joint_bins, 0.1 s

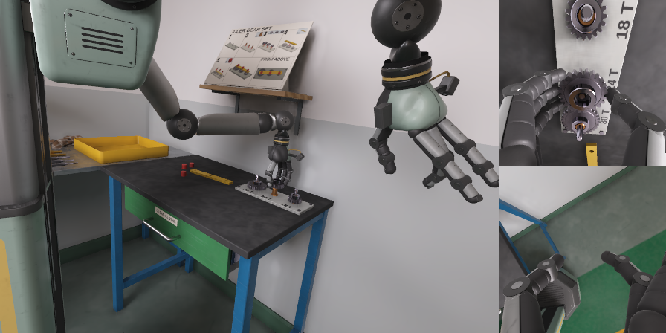R joints 119 87 -115 127 -74 -14 -137, 478 -426 1066, 42 -3 -91, -9 -100 -1, 50, tips 0 -35 145, 23 102 129, 0 33 147, -23 103 129. L joints 30 -8 -6 70 -19 -100 46, 625 107 855, 2 -1 -100, -95 -32 -2, 61, tips 0 40 145, 23 -30 147, 0 -39 146, -23 -32 146. Torso joints 816. Base. Camera 36 -644 1153, 51 82 -25, 86 -49 11

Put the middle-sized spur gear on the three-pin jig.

128 128 128 128 128 128 128 101 128 128 128 128 128 128 128 128 128 128 128 128 129 128 128 126 128 129 128 93 128 128 128 128 128 128 128 128 128 128 128 128 128 128 128 128
